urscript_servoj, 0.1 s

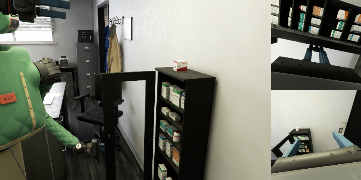R joints 76 37 -23 134 -111 74 28, 566 -86 1649, 64 76 -11, 77 -62 15, 110. L joints -52 17 7 120 78 40 36, 313 501 800, 85 52 0, 0 0 -100, 22. Torso joints 813. Camera 1036 -561 1591, -42 86 -28, 90 44 1
servoj([1.3324, 0.6486, -0.4024, 2.3440, -1.9354, 1.2994, 0.4936]) # right
rq_move(0) # right
servoj([-0.9161, 0.2907, 0.1229, 2.0947, 1.3572, 0.6939, 0.6260]) # left
rq_move(205) # left
set_torso([0.813])

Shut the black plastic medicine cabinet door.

servoj([-0.9004, 0.2755, 0.1161, 2.0980, 1.3647, 0.6873, 0.5978]) # left
rq_move(226) # left
